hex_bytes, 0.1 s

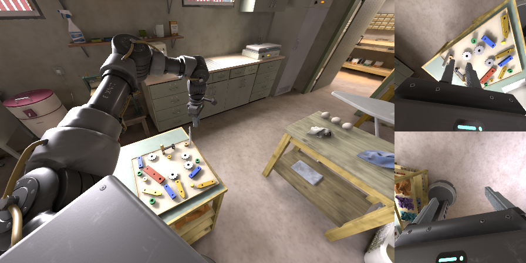R 613 346 -25, 0 100 0, 82 0 -57, 110. L -3 453 583, 0 100 0, -34 0 -94, 27. Base. Head 35 41. Camera 1511, 0 66 75, 100 0 0

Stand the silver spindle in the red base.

80080080080080080000076A77D87480280170BC23800800800800800
